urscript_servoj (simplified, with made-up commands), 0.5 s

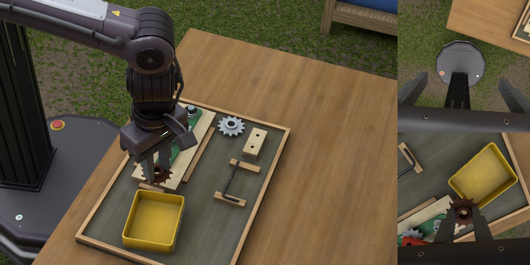R joints 90 81 -111 93 -69 -1 -40, 403 -481 110, 0 0 -100, -62 -78 0, 25. L joints 149 6 -120 127 -37 36 -148, 308 -9 314, 0 0 -100, 0 -100 0, 110. Torso joints 803. Camera 566 -1182 956, -9 68 -72, 99 14 1
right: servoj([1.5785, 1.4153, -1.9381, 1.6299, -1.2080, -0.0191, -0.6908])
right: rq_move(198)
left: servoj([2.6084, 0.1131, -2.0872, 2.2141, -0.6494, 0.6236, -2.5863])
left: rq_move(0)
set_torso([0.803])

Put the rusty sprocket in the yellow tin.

right: servoj([1.5658, 1.3822, -2.0345, 1.4417, -1.1006, 0.0532, -0.8287])
right: rq_move(255)
left: servoj([2.6085, 0.1154, -2.0884, 2.2175, -0.6490, 0.6212, -2.5866])
